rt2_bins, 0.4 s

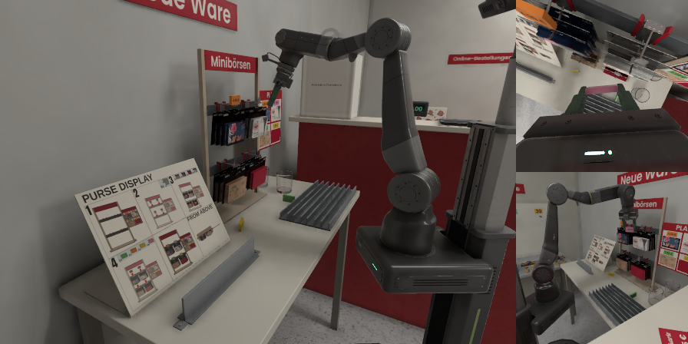R 462 -393 451, 39 -3 -92, -4 -100 1, 55. Base. Camera 534 813 524, -2 -96 -29, -100 2 1

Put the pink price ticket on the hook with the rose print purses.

0 136 94 162 129 127 70 149 128 128 128
